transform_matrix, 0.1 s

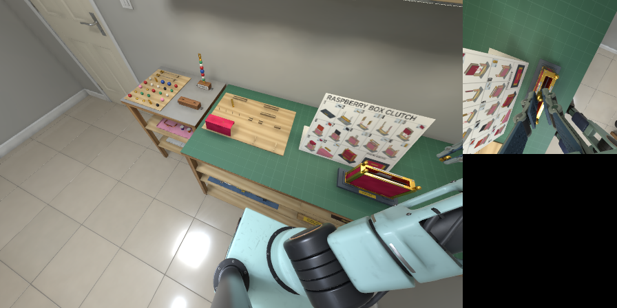R 500 -384 290, -1 1 -100, -80 -61 0, 13. Base. Camera -18 162 720, 48 21 -85, 40 -91 0
matrix: 0.605 -0.796 -0.006 0.500 -0.796 -0.606 0.006 -0.384 -0.008 0.001 -1.000 0.290; gripper: 0.013
base: 0.000 0.000 0.000

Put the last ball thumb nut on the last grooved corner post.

matrix: 0.679 -0.734 -0.002 0.490 -0.734 -0.679 -0.003 -0.413 0.001 0.003 -1.000 0.243; gripper: 0.000
